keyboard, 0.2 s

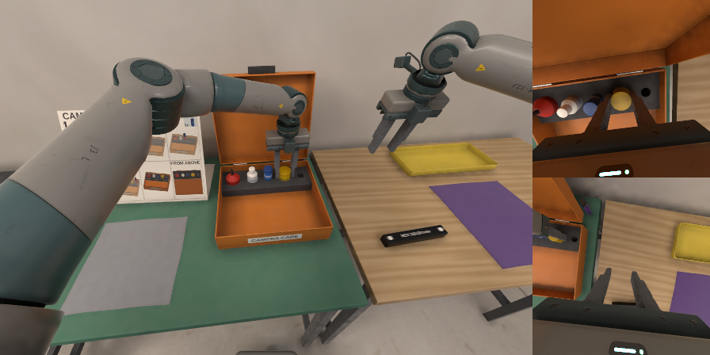R 325 352 489, -2 98 20, 99 0 10, 47. L 64 508 550, 0 100 0, 99 0 11, 42. Base. Head 0 44. Camera 561, 0 69 72, 100 0 0

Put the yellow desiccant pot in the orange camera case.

L> f1 w1 z15
